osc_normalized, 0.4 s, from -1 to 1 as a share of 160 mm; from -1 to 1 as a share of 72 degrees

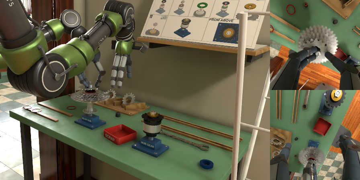R 584 12 200, 0 0 -100, -79 -61 0, 126, tips 0 -75 146, 12 74 147, -12 74 147. L 516 147 159, 0 0 -100, 68 -73 0, 21, tips 0 35 145, 12 -3 147, -12 -3 146. Base. Camera 50 -757 435, 58 76 -28, 80 -60 5

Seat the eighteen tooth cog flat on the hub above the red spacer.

[0.000, 0.000, 0.000, 0.000, 0.000, 0.000, -1.00, 0.000, 0.000, 0.000, 0.000, 0.000, 0.000, 0.000, 0.000, 0.000, 0.000, 0.000, 0.000, 0.000, 0.000, 0.000, 0.94, 0.000, -0.024, -0.004, 0.000, 0.031, -0.012, 0.000, 0.023, -0.014, 0.000, 0.000, 0.000]
